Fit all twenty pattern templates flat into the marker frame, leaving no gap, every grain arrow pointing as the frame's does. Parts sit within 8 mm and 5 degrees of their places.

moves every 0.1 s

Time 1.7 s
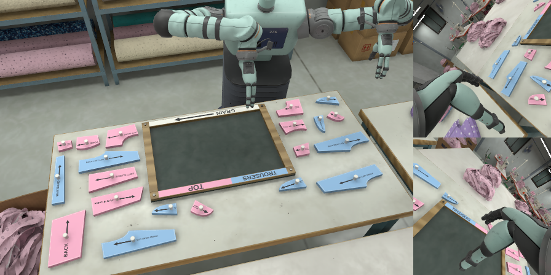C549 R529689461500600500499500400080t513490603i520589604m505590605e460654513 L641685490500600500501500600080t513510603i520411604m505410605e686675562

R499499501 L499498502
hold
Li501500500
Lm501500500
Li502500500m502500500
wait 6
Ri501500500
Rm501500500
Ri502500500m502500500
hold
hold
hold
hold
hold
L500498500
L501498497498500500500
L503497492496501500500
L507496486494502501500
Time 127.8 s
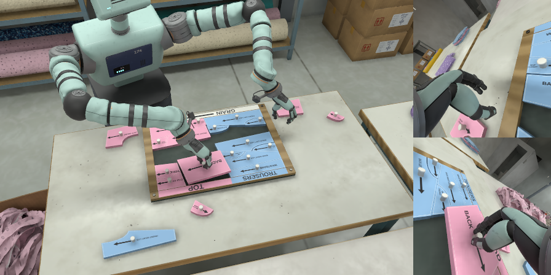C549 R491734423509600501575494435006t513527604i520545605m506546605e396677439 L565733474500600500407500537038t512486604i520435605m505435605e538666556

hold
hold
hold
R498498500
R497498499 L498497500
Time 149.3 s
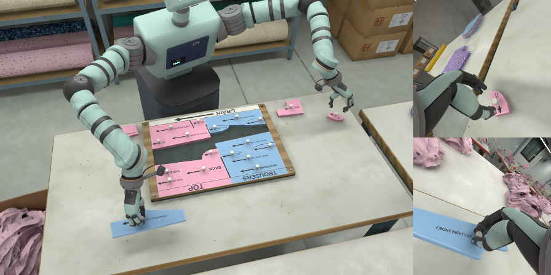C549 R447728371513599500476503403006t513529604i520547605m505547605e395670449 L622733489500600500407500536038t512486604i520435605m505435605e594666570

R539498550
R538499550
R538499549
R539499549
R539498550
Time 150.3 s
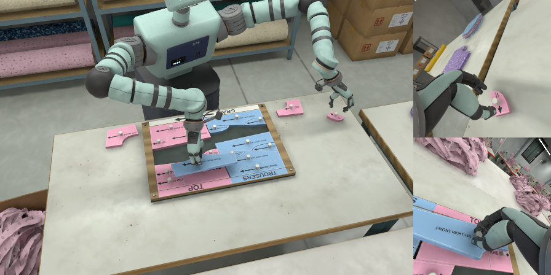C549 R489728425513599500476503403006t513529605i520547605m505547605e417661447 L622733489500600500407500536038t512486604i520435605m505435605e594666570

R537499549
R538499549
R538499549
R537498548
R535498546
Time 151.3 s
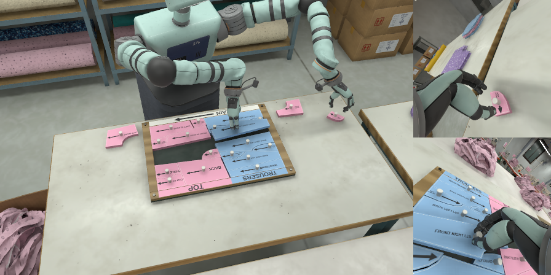C549 R521732466513599500476503403006t512528605i520547605m505547605e459662458 L622733489500600500407500536038t512486604i520435605m505435605e594666570

R499503500
hold
Rt501505499i500498500m500498500
hold
R499498501500500499500
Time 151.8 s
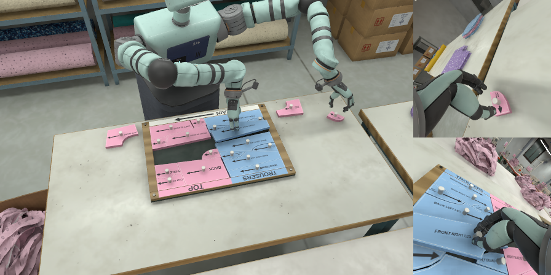C549 R521735466513599500476504403006t512529605i520547606m505547606e460663458 L622733489500600500407500536038t512486604i520435605m505435605e594666570

R498498501
R497498501501502498500
R497497501501504497500
R498498501500504498500
R498499501500503499500
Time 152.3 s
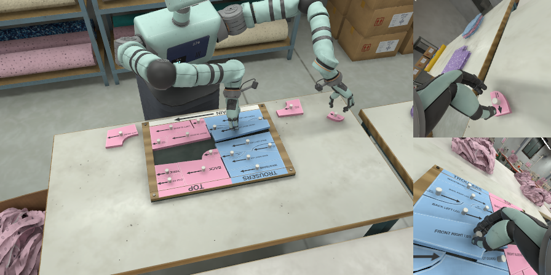C549 R521734467516599501472505404005t513529605i521548606m506547606e459663457 L622733489500600500407500536038t512486604i520435605m505435605e594666570

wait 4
R498498500
hold
R498498500
hold
hold
R499499501498500500500
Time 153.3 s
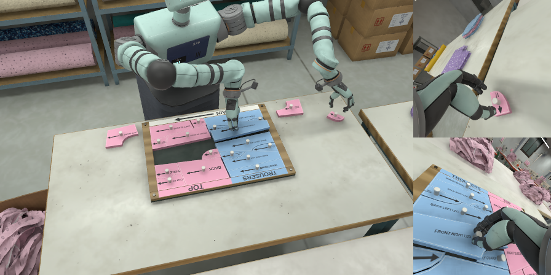C549 R520734467516599501471505404005t513529605i521548606m506547606e459663457 L622733489500600500407500536038t512486604i520435605m505435605e594666570

R499500502496500499500
R499502502497500499500
R499504501
R498503498
R497501497499499500500
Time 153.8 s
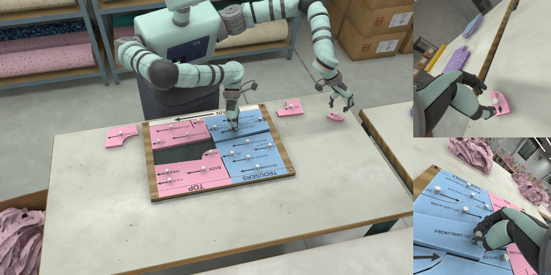C549 R520736466517598497471502404005t513529605i521548606m506547606e460664458 L622733489500600500407500536038t512486604i520435605m505435605e594666570

R498502499498499501500
R499504501496500501500
R500505503496500501500
R501504503497500501500
R501501502
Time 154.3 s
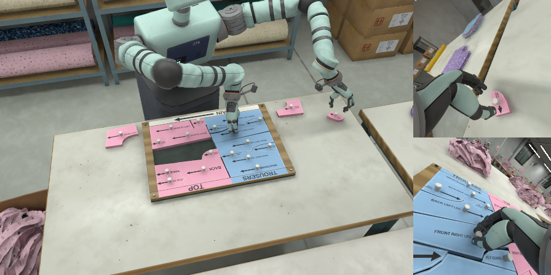C549 R521739467515599491472496404005t513529605i521548606m506547606e463665460 L622733489500600500407500536038t512486604i520435605m505435605e594666570

hold
hold
hold
Rt501503499 L499510500t500497500i500503500m500503500
Rt500501500i500499500m500499500 L498521499t500494500i500505500m500505500
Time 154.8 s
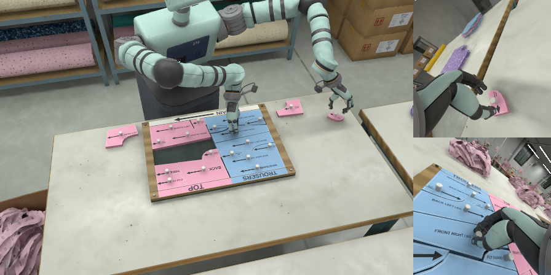C549 R521739467515598491472496404006t513529605i521548606m506546606e464665460 L622736489500600500407500536035t512484604i520437605m505437605e594667569

Rt500499500i500501500m500501500 L498519499i500505500m500505500
Rt500499500i500502500m500502500 L498511500t500495500i500505500m500505500
R499499501500500500500t500498500i500502500m500503500 L499504501t500496500i500506500m500505500
R499497500501500501500t500498500i500503500m500503500 L499500501t500496500i500506500m500505500
R499488499505500508500t500495500i500507500m500507500 Lt500496500i500506500m500505500
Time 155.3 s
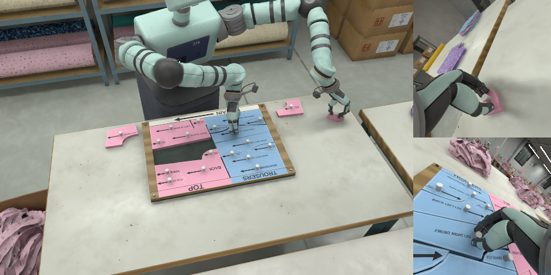C549 R521739467512599493472497404012t512526605i521551606m506550606e464664460 L622742489500600500407500536019t513477605i520446606m505445605e595669567

R499479498508500514500t500490499i499511499m500512499 Lt500496500i500506500m500505500
R495482496506496510500t500487499i499513499m500514499 Lt500496500i500506500m500505500
R488489492502489503500t500491500 Lt500496500i500506500m500506500
R476495482500480501500t500496500i500505500m500505500 Lt500495500i500506500m500506500
R466498476500472500500e449498474 Lt500495500i500507500m500506500
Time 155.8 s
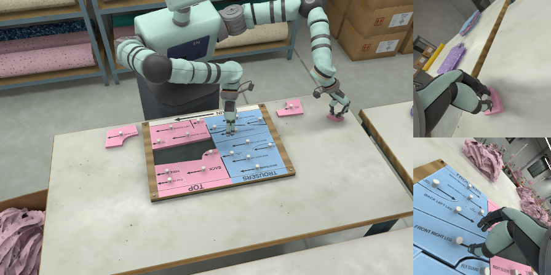C549 R514733461500600500495500400038t512514604i520564605m506565605e456658458 L622742489500600500407500536007t513472605i520453606m505453606e595669567

R462499475500469500500e438501473 Lt500500499i500501499m500506500
R462499477500469500500 Lt500496499i499503499m500501499
R462499480500469500500 Lt501496499i499502499
R461499483500468500500
R460498484500468500500 L499493501
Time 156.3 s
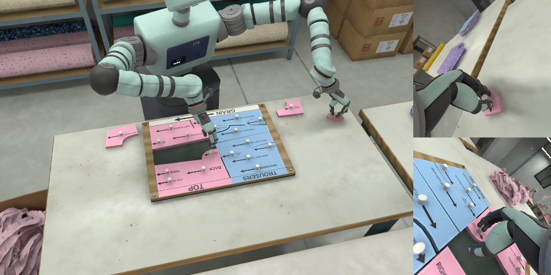C549 R493733449501600500553500415038t512514604i520565605m506565605e418659448 L622741489500600500407500536006t513472605i520454606m506453606e595669568

R460498485500469500500 L498487501
R460499487500469501500 L498478501
R462499490500470501500 L499470500
R472499493500477499500 L500470501
R483498496500486499500 L500474501
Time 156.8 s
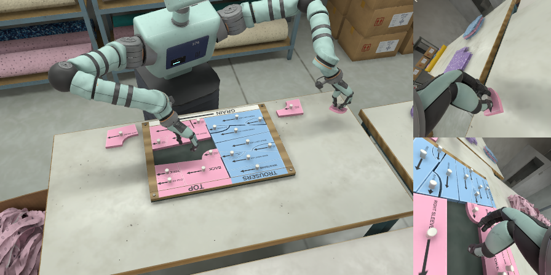C549 R475733443501600500587499450038t512514604i520565605m506565605e385663456 L622730489500600500407500536006t513472605i520454606m506453606e594666570

R493498498500493500500 L500485500
hold
R500499501
L499498501
hold
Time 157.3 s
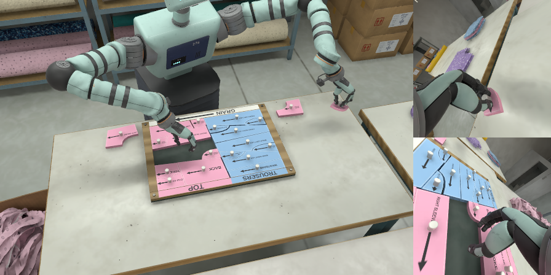C549 R474733442501600500590499456038t512514604i520565605m506565605e383663457 L622727489500600500407500536006t513472605i520454606m506453606e594665571

hold
hold
R500499501 L500498501
hold
hold
hold
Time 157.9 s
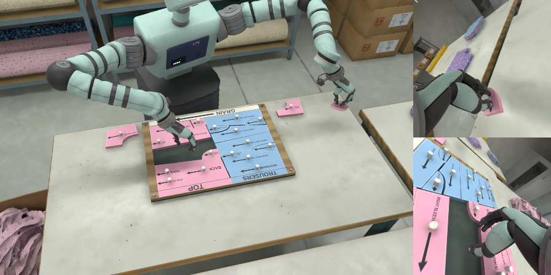C549 R474733443501600500590499456038t512514604i520565605m506565605e383663457 L622726489500600500407500536006t513472605i520454606m506453606e594664571

B499499497
B496497488
B492495475
B488492461
B485489450
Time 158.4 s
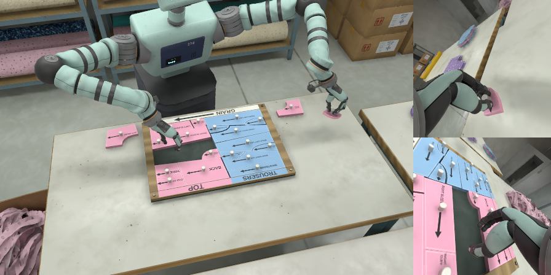C549 R458733444500600500585500447038t512514604i520565605m506565605e371663464 L610727476500600500410500544006t513472605i520454606m506453606e590664563

B482487441
L498498501 B480486433
B478485428
B477484427
B477484427
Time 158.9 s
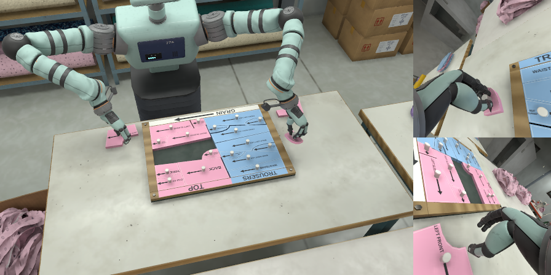C549 R411733455501600500568499427038t512514604i520565605m506565605e334663496 L566726446500600500425500566006t513472605i520454606m506453606e571664536

B478486429
B480487435
B483488444
B486490454
B489492465
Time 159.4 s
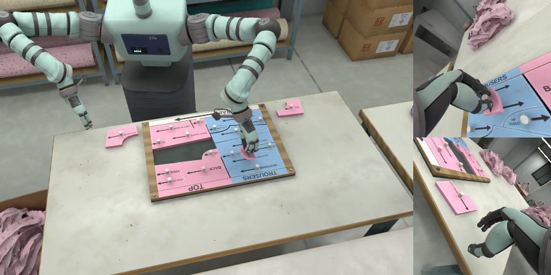C549 R376733473501600500551499414038t512514604i520565605m506565605e309663533 L526726431500600500441500581006t513472605i520454606m506453606e548664516

B493495478
B497498491
hold
hold
hold
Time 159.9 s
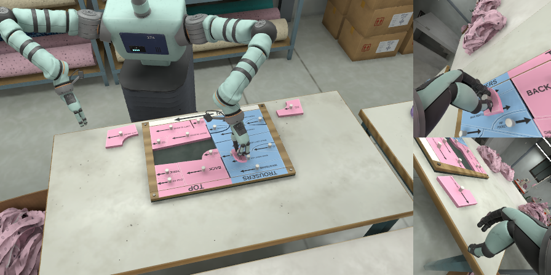C549 R373733476501600500549500413038t512514604i520565605m506565605e306663539 L521727430500600500443500582006t513472605i520454606m506453606e544665514

hold
hold
hold
R500499501
hold
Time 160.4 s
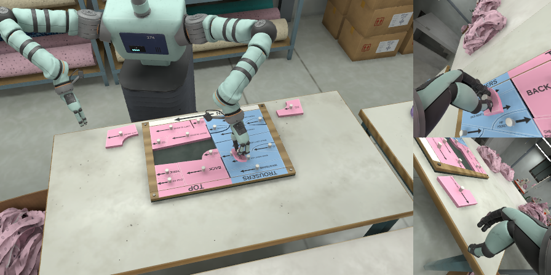C549 R373733476501600500549499413038t512514604i520565605m506565605e306663540 L521726430500600500443500582006t513472605i520454606m506453606e544664514

hold
L492498503499495500500
L482499505498488500500
L466500507499479500500
L453501509499471500500
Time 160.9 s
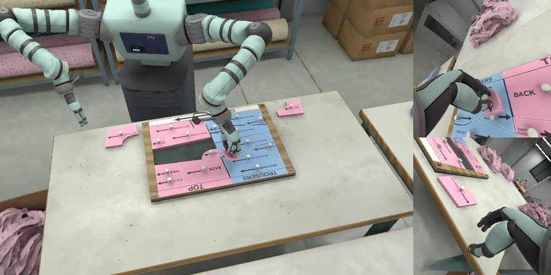C549 R373733476501600500549499413038t512514604i520565605m506565605e306663540 L510727432500600498425501567006t513472605i520454606m506453606e539663509

L447501510499467500500
L447501511500466500500
L447501511500466500500
L448501512500466500500
L448501511501466500500
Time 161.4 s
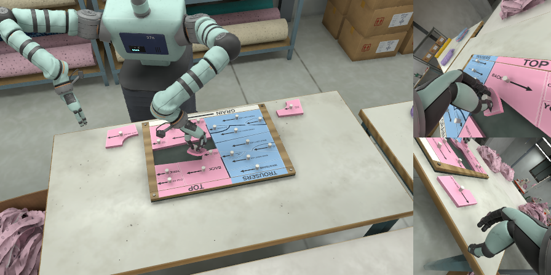C549 R373733476501600500549499413038t512514604i520565605m506565605e306663540 L481729437501600498400501507006t513472605i520454606m506453606e511662491

L448501511501466500500
L448502511500467500500
L450502511500468500500
L459502509500473500500
L470504507500480501500
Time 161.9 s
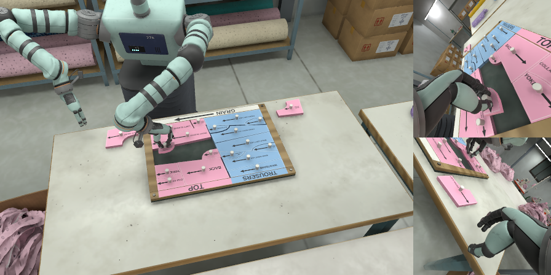C549 R372733476501600500549499413038t512514604i520565605m506565605e306663540 L455730442503600500413502451006t513472605i520454606m506453606e481669485

L483510505500488501500
L493514503500494501500
L499509501
hold
L501499502
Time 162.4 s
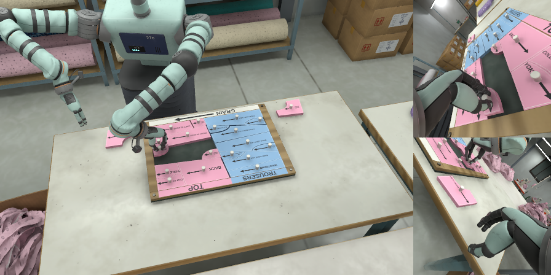C549 R373733476501600500549499413038t512514604i520565605m506565605e306663540 L451735442502600500417502444006t513472605i520454606m506453606e476674484

hold
L502499502
L503500502
L504502502
L503504502
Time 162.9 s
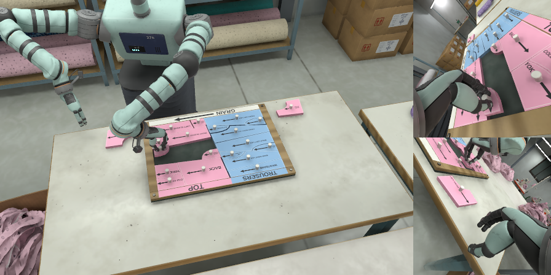C549 R373733476501600500549499413038t512514604i520565605m506565605e306663540 L452736443502600500417501444006t513472605i520454606m506453606e477674484

L501505502
L499505503
L497504504
L497503504
L498502504
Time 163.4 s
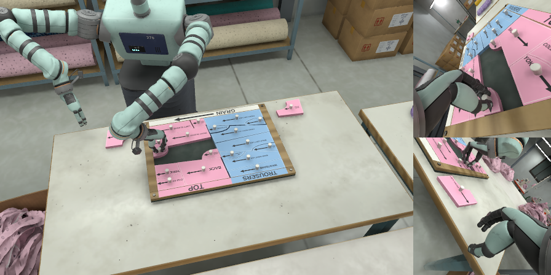C549 R373733476501600500549499413038t512514604i520565605m506565605e306663540 L450739443502600500417501444006t513472605i520454606m506453606e476676484

L500501503
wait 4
L502499502
hold
hold
L502499502t500497499i500501499
Lt500499500i500501500
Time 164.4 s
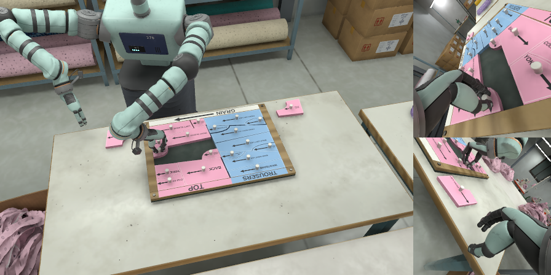C549 R372733476501600500549499413038t512514604i520565605m506565605e306663540 L450740444502600500417501444006t513473605i520454606m506454605e476677484

Lt500501500i500499500m500499500
Lt500501500i500499500m500498500
Lt500502500i500498500m500497500
L501497501t500503500i500497500m500497500
L501488501499501501500t500506500i499493500m500493500
L502480502499500502500t500509500i499488500m500489500
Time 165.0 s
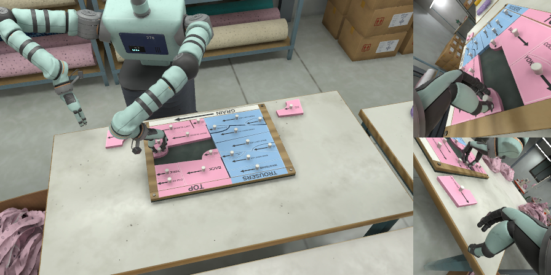C549 R373733476501600500549499413038t512514604i520565605m506565605e306663540 L450738444501600499417501445014t513477605i520450606m506449605e477675484

L502484502500500501500t500512499i499487499m500486500
Lt500507499i500489499
hold
hold
B500500501
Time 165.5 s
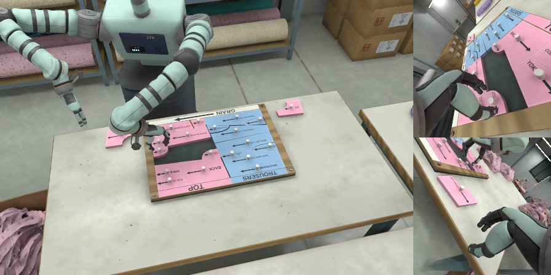C549 R372733476501600500549499413038t512514604i520565605m506565605e306663540 L450734444501600500417500445038t513486604i520436605m506435605e477673484

B500500510
B499500526
B498500543
B498499555
B498499561
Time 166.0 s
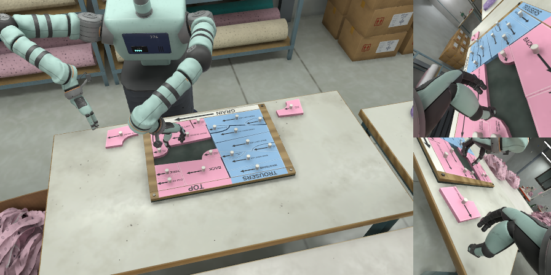C549 R387733471501600500559499419038t512514604i520565605m506565605e313663525 L468734448501600500424500435038t513486604i520435605m506435605e490673491

B497500561
B497500554
B498499542
B499500526
hold
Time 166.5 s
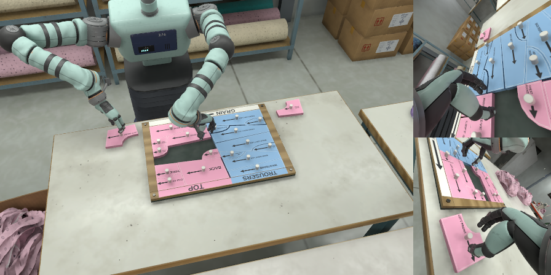C549 R409733466501600500572499430038t512514604i520565605m506565605e327663507 L493734457500600499436500423038t513486604i520435605m506435605e507673504

hold
hold
hold
hold
hold
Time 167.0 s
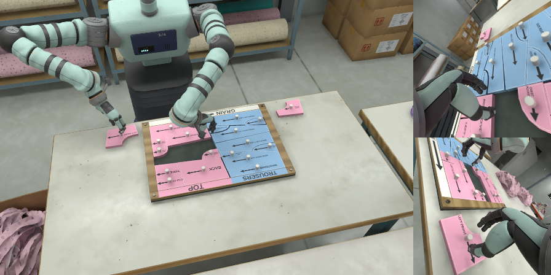C549 R409733466501600500572499431038t512514604i520565605m506565605e327663507 L493734458501600500437500423038t513486604i520435605m506435605e507673504

R503504501t500505500i500496500m500496500 L509496505500505500500t500497500i500503500m500503500
R505510500500500501500i500495500m500495500 L519494509500511500500t500496500i500501500m500502499
R504512501t500505500i500495500m500495500 L534495516500520500500t500498500i500501500m500502500
R503512502t500504500i500495500m500495500 L547497522500528500500t500498500m500501500
R501511502t500504500i500495500m500495500 L551498525500532500500t500498500i500501500m500502500
